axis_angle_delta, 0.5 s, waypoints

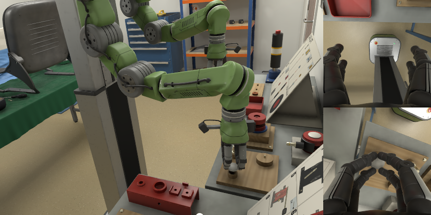R 494 -260 59, 0 0 -100, -35 94 0, 0, tips 19 -6 147, 18 9 148, -18 10 147, -18 -10 148. L 361 118 168, 0 0 -100, 0 -100 0, 126, tips 18 74 147, 18 -74 147, -18 -74 147, -18 74 147. Base. Camera 601 -855 536, -42 80 -43, 90 42 -11

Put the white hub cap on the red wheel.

right position: 0.5 3.2 6.0; thumb: -0.1 1.1 -0.6; index: 0.0 -1.8 -0.9; middle: 0.0 -1.6 -0.8; ring: 0.0 1.7 -0.9
left position: 0.0 0.0 0.0
